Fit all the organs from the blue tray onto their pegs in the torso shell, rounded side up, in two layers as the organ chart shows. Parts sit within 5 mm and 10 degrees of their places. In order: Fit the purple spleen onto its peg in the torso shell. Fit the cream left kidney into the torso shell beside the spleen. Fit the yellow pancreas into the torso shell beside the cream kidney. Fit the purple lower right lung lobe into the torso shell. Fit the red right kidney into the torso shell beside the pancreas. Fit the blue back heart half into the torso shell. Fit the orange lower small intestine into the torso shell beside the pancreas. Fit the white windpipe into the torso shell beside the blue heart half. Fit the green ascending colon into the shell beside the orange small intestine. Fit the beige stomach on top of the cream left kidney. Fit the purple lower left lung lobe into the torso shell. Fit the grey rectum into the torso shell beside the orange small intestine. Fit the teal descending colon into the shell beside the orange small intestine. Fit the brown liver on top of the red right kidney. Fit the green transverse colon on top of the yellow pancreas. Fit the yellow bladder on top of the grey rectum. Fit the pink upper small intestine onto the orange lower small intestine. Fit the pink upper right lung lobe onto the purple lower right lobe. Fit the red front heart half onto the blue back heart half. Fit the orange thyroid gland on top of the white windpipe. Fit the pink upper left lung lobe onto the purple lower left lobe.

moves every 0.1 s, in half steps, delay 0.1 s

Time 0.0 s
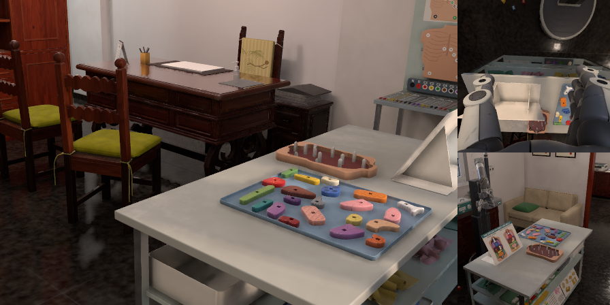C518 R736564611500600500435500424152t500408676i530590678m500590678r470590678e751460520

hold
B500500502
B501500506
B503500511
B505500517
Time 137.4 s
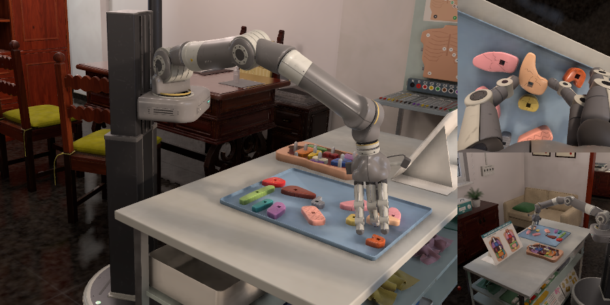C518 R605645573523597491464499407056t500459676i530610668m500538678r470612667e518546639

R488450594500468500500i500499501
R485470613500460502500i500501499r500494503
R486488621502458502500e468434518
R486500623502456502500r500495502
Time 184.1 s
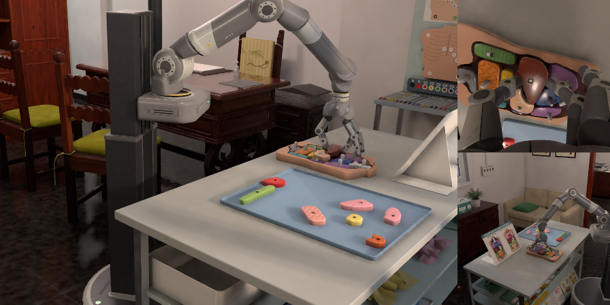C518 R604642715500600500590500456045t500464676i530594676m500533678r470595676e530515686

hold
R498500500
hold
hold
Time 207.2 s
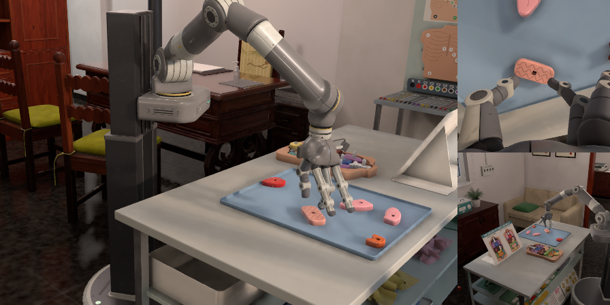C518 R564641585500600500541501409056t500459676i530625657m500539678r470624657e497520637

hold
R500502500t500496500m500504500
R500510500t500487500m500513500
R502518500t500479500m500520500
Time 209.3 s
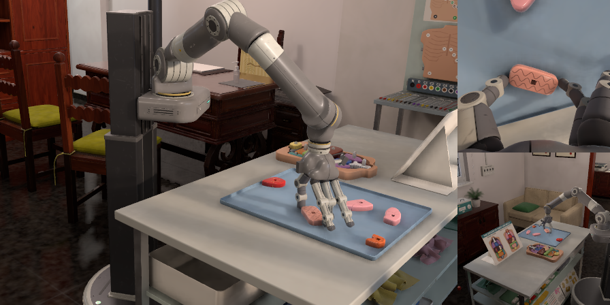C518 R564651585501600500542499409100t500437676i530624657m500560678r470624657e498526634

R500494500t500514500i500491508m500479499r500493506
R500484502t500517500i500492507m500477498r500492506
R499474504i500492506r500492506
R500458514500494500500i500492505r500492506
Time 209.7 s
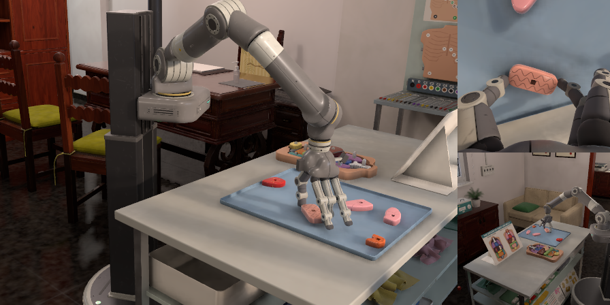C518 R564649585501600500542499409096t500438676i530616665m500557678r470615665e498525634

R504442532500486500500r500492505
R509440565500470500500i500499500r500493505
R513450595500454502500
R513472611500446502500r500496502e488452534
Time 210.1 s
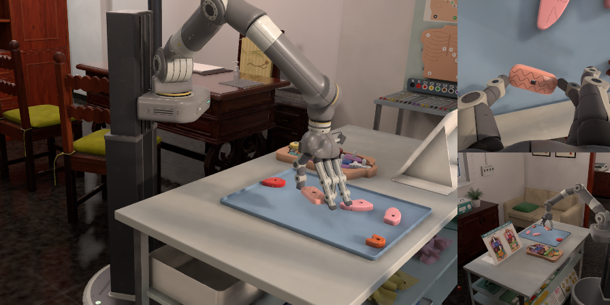C518 R565637596501600499556499417096t500438676i530603673m500558678r470607671e495516639

R514490617502446502500r500501499
R514498619502444502500
R514500621502444500500r500498501
R514500621500444500500
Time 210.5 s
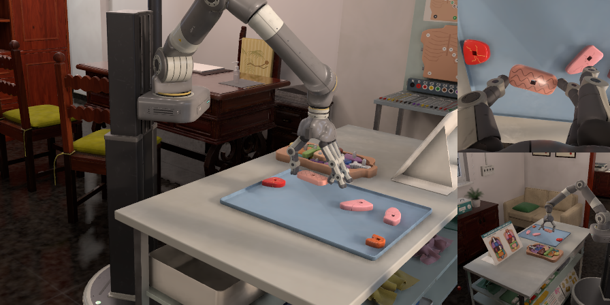C518 R569635621501600500586499448096t500438676i530602674m500558678r470606671e494506647

R514500619500444500500e508482527
R514500621502444502500r500497501e509488523
R514500619502444502500e515490524
R514498619502444500500r500497501e518490526
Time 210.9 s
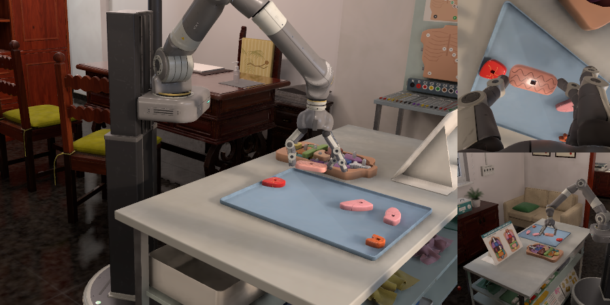C518 R571635648500600500599500489096t500438676i530602674m500558678r470601674e496502654

R514498619500444500500r500496502e522494527
R514500619500444500500r500495502
R514500619502444502500
R514498619502444502500
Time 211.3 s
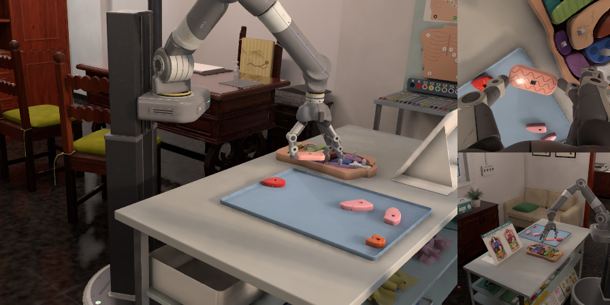C518 R574635674500600500595500532096t500438676i530602674m500558678r470596676e501500660

R514500619502446500500
R514500621502444500500e538512527
R514502617500444500500e540516529
R513504611500448500500e542518531
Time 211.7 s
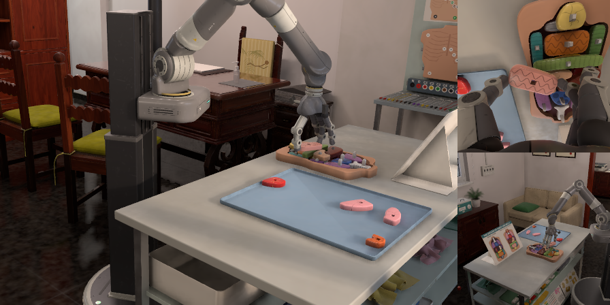C518 R577635701499600501572500569096t500439676i530602674m500558678r470595676e508501667

R512506601502454498500
R508504578502464498500
R505502554502476500500
R504500528502488500500
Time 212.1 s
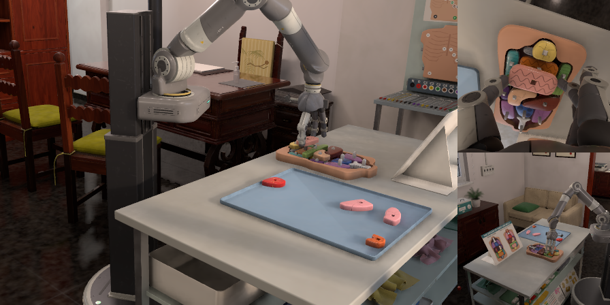C518 R579636720500600501547500588096t500439676i530602674m500558678r470595676e517505674

R501500508500496500500
hold
hold
R498504498
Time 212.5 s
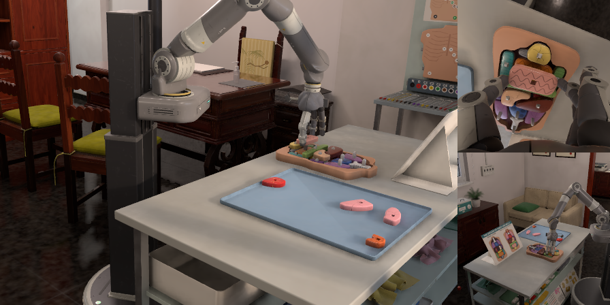C518 R580636723499600501543500590096t500439676i530602674m500558678r470595676e518506675

R494506499500498498500
R494506501
R496502501
R498506500
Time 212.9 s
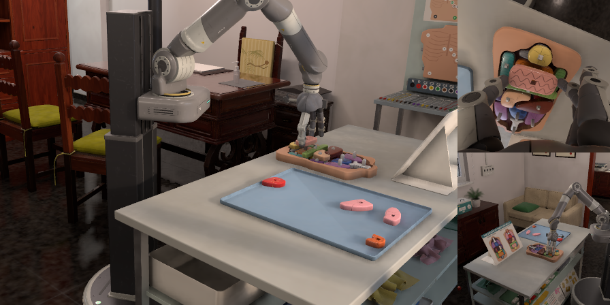C518 R579637723500600501543499590096t500439676i530602674m500558678r470595676e518505675

R498510500
R498512500
R500512500
R500512500
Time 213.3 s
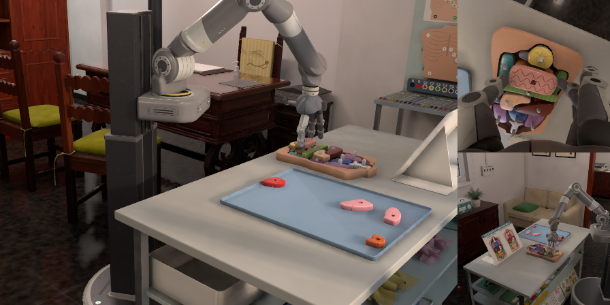C518 R578640723500600501542499591096t500439676i530602674m500558678r470595676e519506675

R500512498
R500514498
R500514500
R500510500
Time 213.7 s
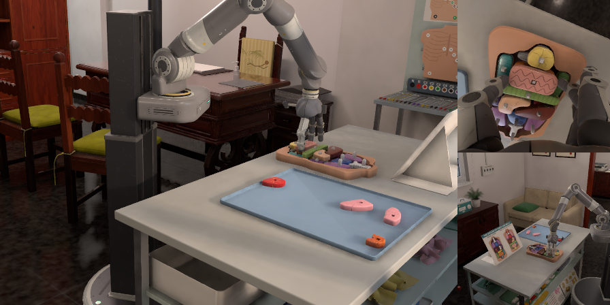C518 R579643723500600501543499590096t500439676i530602674m500558678r470595676e521508675

hold
hold
hold
Rt500508500i500503498m500488500
R498500500t500501500i500501500m500500501
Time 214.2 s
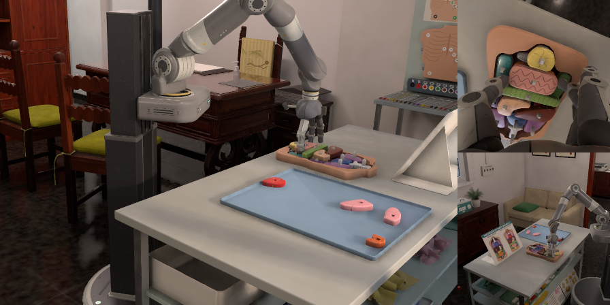C518 R579644723500600501543499590096t500439676i530602674m500558678r470595676e521509676

Rt500499500m500501500
R500498500t500497501i500501499m500502500
hold
Rt500498501m500502500r500502499
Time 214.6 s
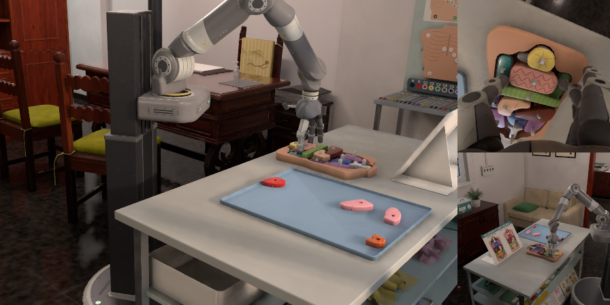C518 R578643723500600501543499590101t500437676i530601674m500561678r470595676e521508676

Rt500499500i500505497m500503500r500505497
Ri500506497m500504500r500507497
hold
R500490500
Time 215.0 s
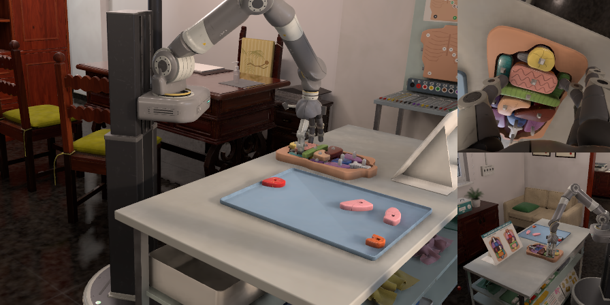C518 R578643723500600501543499590105t500435677i530607671m500564678r470601673e521508676

R500478498
R501464492500504500500t500498499i500508494m500503500r500510494
R504456481500512500500t500498499i500507495r500516490e474482489
R510464452500528500500t500497499i500513490r500516489
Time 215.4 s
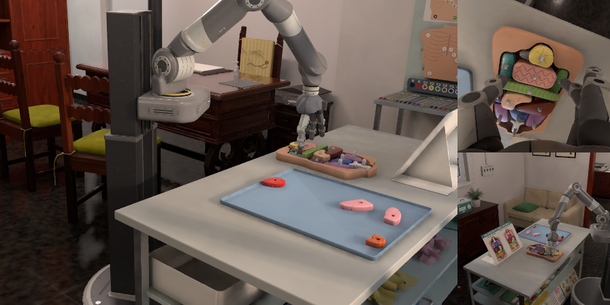C518 R579638722501600501545499589109t500434677i530607671m500566678r470608670e519506675

R512480426500544502500t500497500i500511492r500512491
R515492415500548502500t500497500
R514498423500544500500i500505496
R512500440500536500500i500505496r500505496
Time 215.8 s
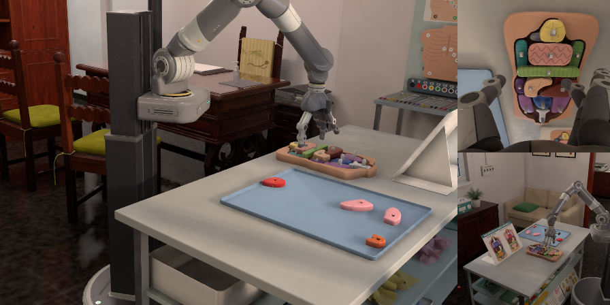C518 R582634706500600501570499571113t500431676i530618663m500567678r470621660e513503671

R509498458500524500500i500506495
R505500477498512500500i500506495
Rr500501499
hold
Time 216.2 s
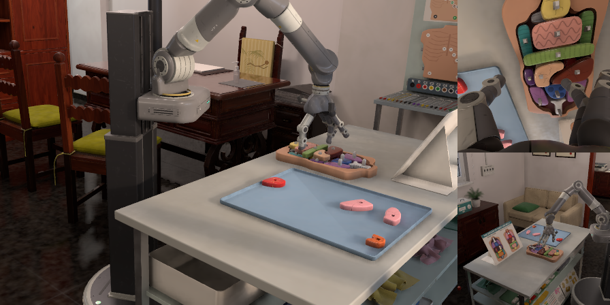C518 R583633698500600500581500559114t500430676i530623658m500567678r470625657e511503669

R498500500500500500500
R499500494500502500500t500504500m500497500
R504498473500516500500t500512500m500489500
R509496448500532500500m500489500
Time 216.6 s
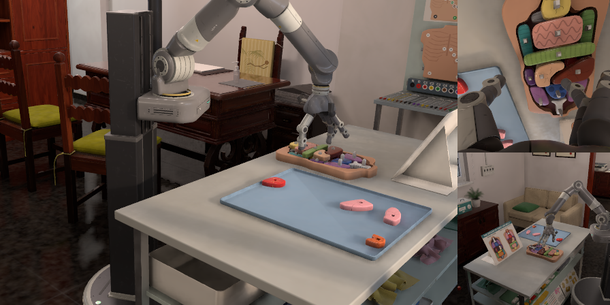C518 R583634697500600500582500558110t500432676i530624657m500566678r470625657e511503669

R513494418500548500500m500489500e489504475
R518492397500560500500t500505500m500489500
R519494388500566500500t500504500m500488500
R519498386500566500500t500506500m500488500
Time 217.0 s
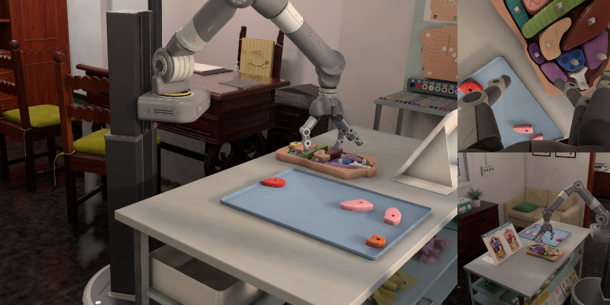C518 R587632678500600500598500521086t500442676i530625657m500551678r470625657e509503664

R519500388500566500500t500508500m500489500
R519500388500566500500t500509500m500495500e502522473
R519498388498566500500t500511500m500496500e504526473
R519500388498566500500t500506500m500499500
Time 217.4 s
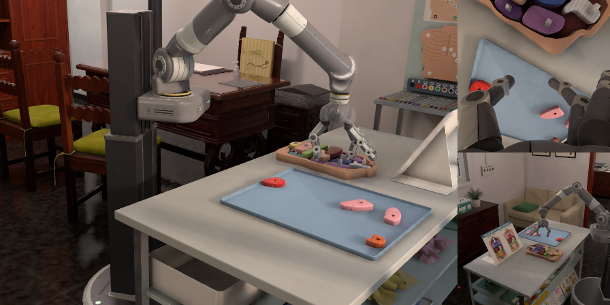C518 R591632657500600500597500477068t500449676i530625657m500540678r470625657e509507659

R521500388500564498500t500507499i500499501m500486497r500497502
R519504388500564498500t500503500i500500499m500499500r500500499
R518518391498564500500t500507499i500499500m500492499r500499500
R518530395498562500500t500503500i500501499m500506501r500502498
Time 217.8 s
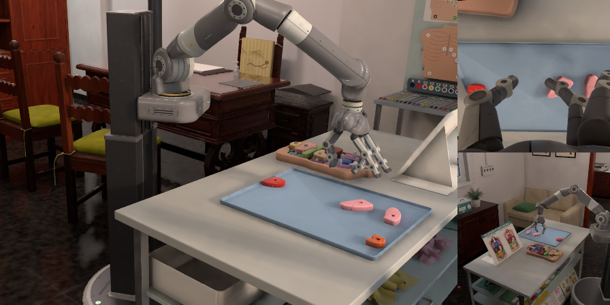C518 R595633629500600501569501428053t500457676i530623659m500534678r470623658e512515654

R517540405498556498500i500505496r500501500
R515540415498550498500i500505496
R511532434498538498500
R508524455498526498500
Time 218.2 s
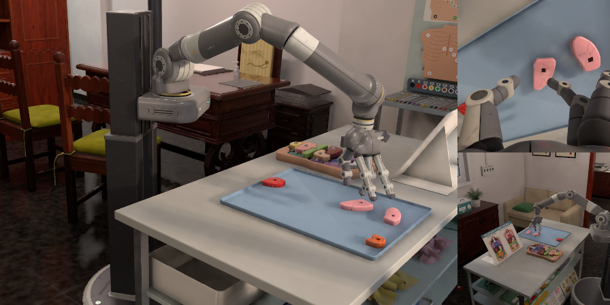C518 R599641609499600500534501406055t500460676i530625657m500538678r470625657e518529649

R505512477498514498500e502522488
Re497506492
Rr500500499
R500498502500498500500
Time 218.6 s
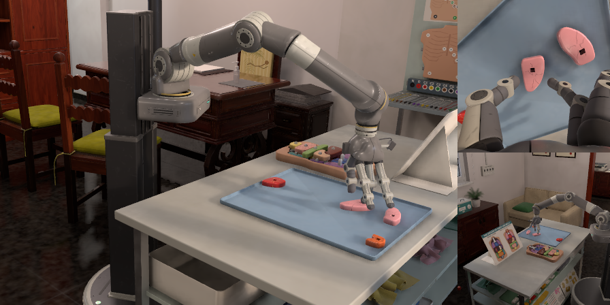C518 R600643604500600500525500403055t500460676i530623658m500538678r470624658e520535646

Rr500501499
hold
R500502500
R504510501500502500500
